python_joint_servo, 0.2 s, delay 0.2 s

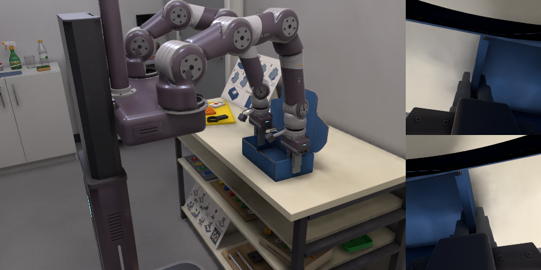R joints -6 71 2 96 -4 9 12, 467 -147 36, 5 0 -100, -4 -100 0, 13. L joints -17 57 34 69 -14 20 28, 477 83 44, 6 7 -100, -4 -100 -7, 14. Torso joints 791. Base. Camera -245 -1011 635, 37 84 -39, 91 -41 -4
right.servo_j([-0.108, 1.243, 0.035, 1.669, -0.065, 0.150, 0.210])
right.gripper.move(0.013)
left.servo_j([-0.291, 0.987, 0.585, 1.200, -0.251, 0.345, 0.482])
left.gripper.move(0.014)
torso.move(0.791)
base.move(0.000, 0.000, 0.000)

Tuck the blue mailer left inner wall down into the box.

right.servo_j([-0.110, 1.252, 0.034, 1.660, -0.054, 0.153, 0.201])
right.gripper.move(0.009)
left.servo_j([-0.257, 0.999, 0.566, 1.222, -0.060, 0.303, 0.272])
left.gripper.move(0.009)
